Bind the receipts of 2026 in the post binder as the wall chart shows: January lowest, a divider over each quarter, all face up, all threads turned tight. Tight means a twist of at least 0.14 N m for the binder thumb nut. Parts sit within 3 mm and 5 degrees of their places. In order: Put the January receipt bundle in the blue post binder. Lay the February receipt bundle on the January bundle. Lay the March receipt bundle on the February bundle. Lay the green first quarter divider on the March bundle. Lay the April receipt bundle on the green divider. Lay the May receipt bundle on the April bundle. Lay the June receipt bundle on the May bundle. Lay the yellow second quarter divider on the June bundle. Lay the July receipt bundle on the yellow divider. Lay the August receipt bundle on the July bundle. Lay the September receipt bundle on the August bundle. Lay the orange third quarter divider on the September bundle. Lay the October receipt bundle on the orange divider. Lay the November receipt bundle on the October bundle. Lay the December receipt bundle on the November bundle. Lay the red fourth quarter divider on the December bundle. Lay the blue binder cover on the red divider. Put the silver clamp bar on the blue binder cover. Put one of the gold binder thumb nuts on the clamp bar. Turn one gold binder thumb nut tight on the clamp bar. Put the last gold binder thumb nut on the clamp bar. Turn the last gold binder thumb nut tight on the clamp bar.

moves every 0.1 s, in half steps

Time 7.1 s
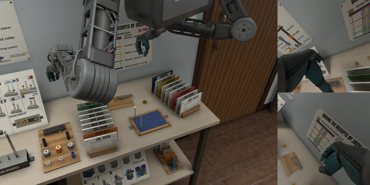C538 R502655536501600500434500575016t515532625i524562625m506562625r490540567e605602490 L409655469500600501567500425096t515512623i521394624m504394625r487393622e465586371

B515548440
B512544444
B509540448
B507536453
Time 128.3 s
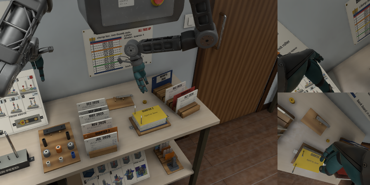C538 R503687497540561432498575566013t515533624i524561625m506561625r490541566e573615507 L382655489501600501540500408096t515512623i521394624m504394625r487393622e404586379

R450490419536496509500
R447494414537494508500
R446496412538494509500
R447496411538494509500e454518453
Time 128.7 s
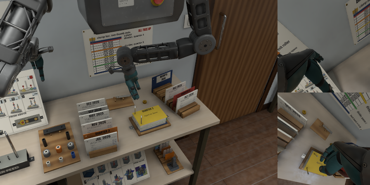C538 R494686483538577449492558581013t515533624i524561625m506561625r490541566e567618497 L381655489501600500540500408096t515512623i521394624m504394625r487393622e404586379

R450496411534496513500e457514456
R451498418529496522500
R456500422523496528500
R459500422522496532500
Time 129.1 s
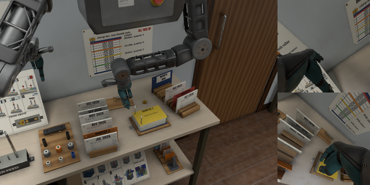C538 R482686465526592470481535592013t515533624i524561625m506561625r490541566e560620488 L382655489501600500540500408096t515512623i521394624m504394625r487393622e404586379

R457500423521496533500
R457500423521496533500
R459502425522496532500e469502465
R460504426522496532500
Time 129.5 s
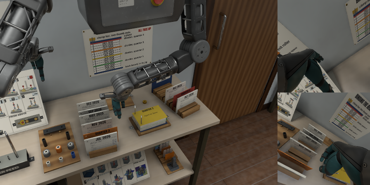C538 R473687449505599486473515595013t515533624i524561625m506561625r490541566e556620480 L382655489501600500540500408096t515512623i521394624m504394625r487393622e404586379

R460510432522496529500
R465520436523496525500
R469530440523498522500
R470536447525498521500
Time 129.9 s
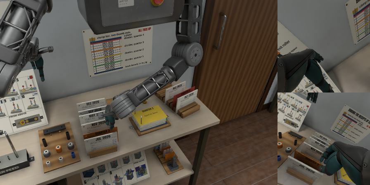C538 R466691439489599500470497595013t515533624i524561625m506561625r490541566e547619471 L382655489501600500540500408096t515512623i521394624m504394625r487393622e404586379

R478530462519498515500
R488516480510500507500
hold
R501500501500500500500
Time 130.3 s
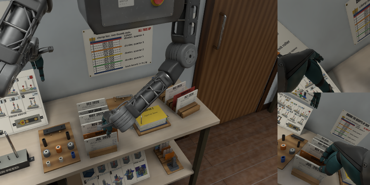C538 R463694434483598509470486594013t515533624i524561625m506561625r490541566e540617464 L382655489501600501540500408096t515512623i521394624m504394625r487393622e404586379

hold
R500502500
R499510499e501496490
R499518499e500492483
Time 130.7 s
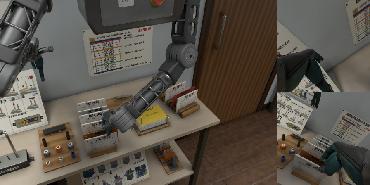C538 R463696434482598509470486594013t515533624i524561625m506561625r490541566e540617464 L381655489501600501540500408096t515512623i521394624m504394625r487393622e404586379

R500526500e497490477
R500530500e494490478
R501528499e494492480
R500520497e495494485
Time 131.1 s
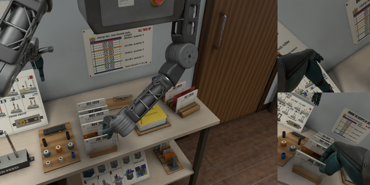C538 R463701434483598509470486594013t515533624i524561625m506561625r490541566e539615460 L382655489501600501540500408096t515512623i521394624m504394625r487393622e404586379

R499512499e498496487
R500508500e498496490
Re500496494
hold
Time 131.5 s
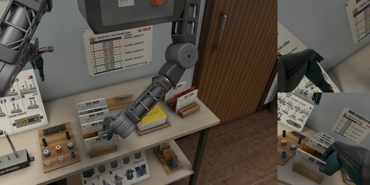C538 R463703434483598509470486594013t515533624i524561625m506561625r490541566e539614457 L382655489501600500540500408096t515512623i521394624m504394625r487393622e404585379

hold
Rt500504500i499495500m500496500
hold
Rt500504500i500495500m500496500
Rt500504500i500495500m500496500
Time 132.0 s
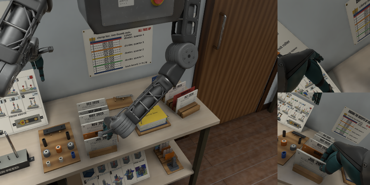C538 R463703434483598509470486594005t515536624i524556625m506557625r490541566e539614457 L382655489501600501540500408096t515512623i521394624m504394625r487393622e404586379

Rt500504500i500495500m500496500
Rt500499500i500500499m500495500
Rt501508497i499496498m500497498
Rt502517493i498492496m500494496r500500497
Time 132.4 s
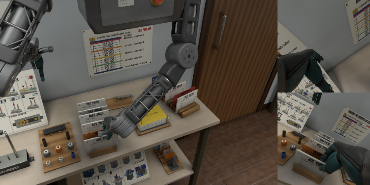C538 R463702434483598509470486594004t515536625i524555626m506554626r490541566e539614457 L382655489501600501540500408096t515512623i521394624m504394625r487393622e404586379

Rt503524490i497489496m499492495
Rm499491495r500500497
Rt502521491r500500497
Ri498489495
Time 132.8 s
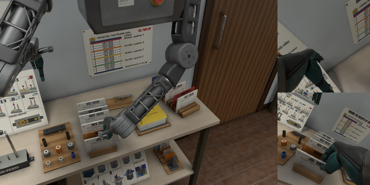C538 R463703434483598509470486594001t515539624i523554625m506555625r490541562e539614457 L382655489501600501540500408096t515512623i521394624m504394625r487393622e404586379

Rr500500497
hold
R500488500i498489496r500501497
R500468500e528498491
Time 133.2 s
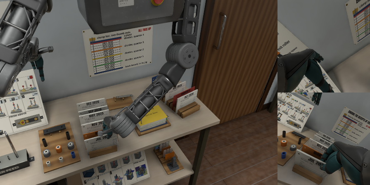C538 R463701434483598509470486594001t515539624i524554625m506555625r490541558e539614458 L381655489501600501540500408096t515512623i521394624m504394625r487393622e404586379

R501438499e548496488
R500408497r500501498
R500388500
R499380501
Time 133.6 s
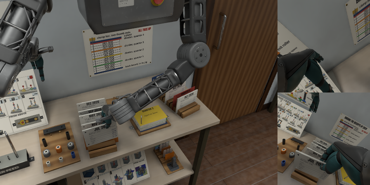C538 R463682434483598508469487594000t515539624i524554625m506555625r490542556e550613456 L382655489501600501540500408096t515512623i521394624m504394625r487393622e404586379

R510404512494500497500
R523444533483500492500
R540482557471502487500
R545496565464502485500e565502542
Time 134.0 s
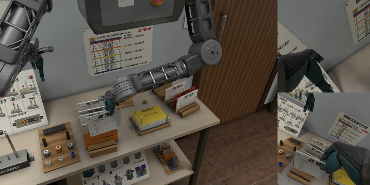C538 R469672441489599494470502595000t515539624i524554625m506555625r490542556e561612459 L382655489501600501540500408096t515512623i521394624m504394625r487393622e404586379

R547502564463502484500e562500545
R547504567463500484500
R547504567463502484500
R547504567463502484500
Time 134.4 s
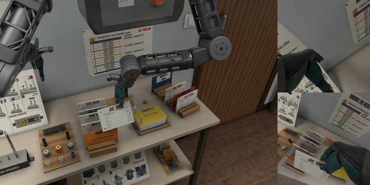C538 R477673452499596471472527592000t515539624i524554625m506555625r490542556e573612468 L382655489501600501540500408096t515512623i521394624m504394625r487393622e404586379

R545506565463502484500
R545508565463500484500
R545510563463500484500e524500550
R544514561461500483500
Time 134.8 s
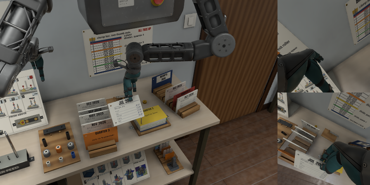C538 R488674465510583444478556580000t515539624i524554625m506555625r490542556e580611476 L382655489501600501540500408096t515512623i521394624m504394625r487393622e404586379

R541518558463500481500
R538522556463502481500
R539526551463502481500
R538530553461500483500e496506554
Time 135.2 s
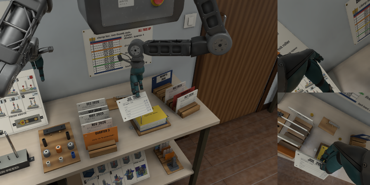C538 R497678475519563425488577562000t515539624i524554625m506555625r490542556e581612485 L382655489501600501540500408096t515512623i521394624m504394625r487393622e404586379

R538532550463500484500e491508555
R535532550464502482500e483510547
R535534547463502481500
R535534547461500483500
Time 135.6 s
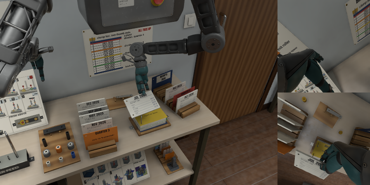C538 R504683485524539411498592539000t515539624i524554625m506555625r490542556e578614494 L382655489501600501540500408096t515512623i521394624m504394625r487393622e404586379

R535536547463500484500
R534538543464502482500
R529544539469502484500
R523550531476500488500
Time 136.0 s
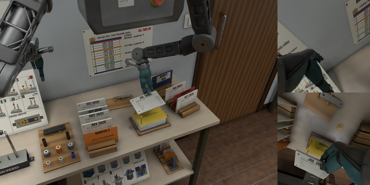C538 R510689492526516405508598518000t515539624i524554625m506555625r490542556e571617501 L382655489501600501540500408096t515512623i521394624m504394625r487393622e404586379

R516542521484500493500
R509522508
R503506503t503520492i497488495r500501500
hold
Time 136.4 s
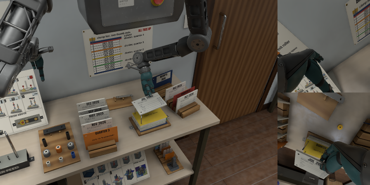C538 R512695495526508404511599511001t515539624i525553625m506555625r490543556e566618504 L382655489501600501540500408096t515512623i521394624m504394625r487393622e404586379

hold
R501504499505502491500
R504508496507504484500
R504506496507502487500
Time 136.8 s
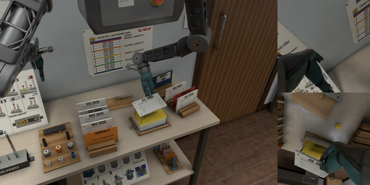C538 R512696494525509404518597514001t515538624i525553625m506554625r490543556e566618503 L381655489501600501540500408096t515512623i521394624m504394625r487393622e404586379

R501506499
R501508501
R500512500
R500516500
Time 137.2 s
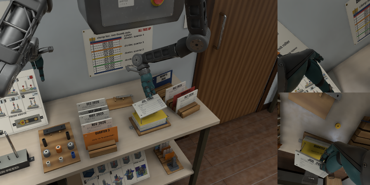C538 R513698494525510404519597515001t515538624i525553625m506554625r490543556e565618503 L382655489501600501540500408096t515512623i521394624m504394625r487393622e404586379

R499516501
R499512501t504521491i496489495
R499504501
hold
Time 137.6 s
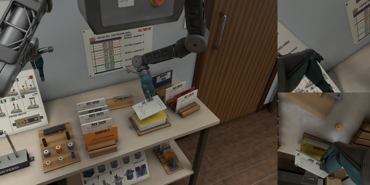C538 R512700494525510404519597515001t515538624i524553625m506554624r490543556e563619504 L382655489501600501540500408096t515512623i521394624m504394625r487393622e404586379

hold
R501518501
R501534501t503516494i498491497m500493497
R500536500t501506498i499497499m500498499
